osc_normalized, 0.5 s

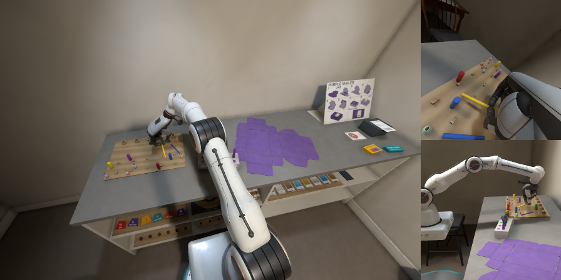R 727 268 854, 1 0 -100, -15 99 0, 0, tips 25 55 154, 26 78 157, 9 62 94, -14 57 84, -30 58 76. Base. Camera 23 138 1519, 70 -17 -69, -24 -97 0

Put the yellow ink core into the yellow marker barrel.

[-0.002, 0.000, 0.129, 0.000, 0.000, 0.000, 1.00, 0.000, 0.000, 0.000, 0.000, 0.000, 0.000, 0.001, 0.010, -0.016, -0.002, 0.008, -0.011, -0.001, 0.003, -0.006, 0.000, 0.000, 0.000]
